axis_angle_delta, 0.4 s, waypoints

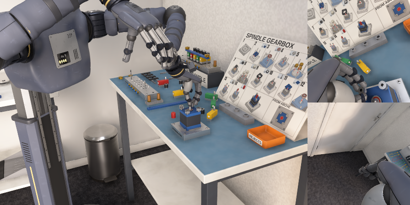R 559 -183 383, 0 0 -100, 100 0 0, 96, tips 15 -12 123, 21 106 124, 4 106 125, -13 107 122, -28 104 102. L 496 227 110, 1 -1 -100, -37 -93 1, 7, tips 15 -35 124, 24 -56 126, 7 -57 125, -10 -43 56, -22 -41 51. Base. Camera 939 -806 575, -47 80 -38, 87 49 -5

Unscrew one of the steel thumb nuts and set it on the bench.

right position: 0.0 0.0 0.0
left position: 0.0 -0.1 0.1; rotation: 0.05 0.04 1.00 13.4; gripper: 0.0; thumb: 0.3 -1.2 -0.3; index: -0.2 0.6 -0.2; middle: -0.1 0.5 -0.2; ring: 0.0 0.1 0.1; little: 0.0 0.0 0.0
base: 0.0 0.0 0.0
